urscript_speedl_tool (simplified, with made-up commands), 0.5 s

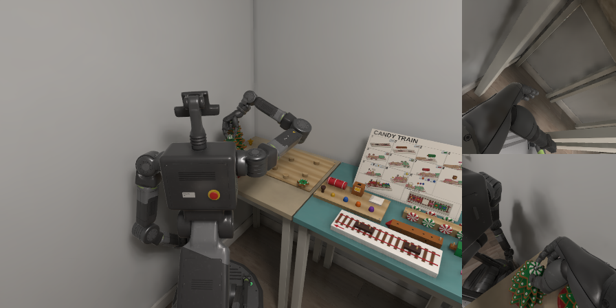R -40 579 1237, -8 91 -40, -98 0 19, 15, tips 16 25 124, 15 65 126, 6 45 64, -10 42 57, -21 42 52. L -143 1177 1066, 94 22 -25, -16 -33 -93, 96, tips 15 12 123, 21 -106 124, 4 -106 125, -13 -107 122, -28 -104 102. Base. Camera 1670, -3 49 87, 100 6 0

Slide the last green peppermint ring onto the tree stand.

right: speedl(in_tool([-0.008, 0.001, 0.019, 0.00, 0.00, 0.00]), a=5)
right: rq_move(220)
right: set_thumb([-0.001, -0.015, 0.002])
right: set_index([-0.002, 0.011, 0.003])
right: set_middle([0.000, 0.000, 0.000])
right: set_ring([0.000, 0.000, 0.000])
right: set_little([0.000, 0.000, 0.000])
left: speedl(in_tool([0.000, 0.000, 0.000, 0.00, 0.00, 0.00]), a=5)
left: rq_move(0)
left: set_thumb([0.000, 0.000, 0.000])
left: set_index([0.000, 0.000, 0.000])
left: set_middle([0.000, 0.000, 0.000])
left: set_ring([0.000, 0.000, 0.000])
left: set_little([0.000, 0.000, 0.000])
set_base([0.000, 0.000, 0.000])
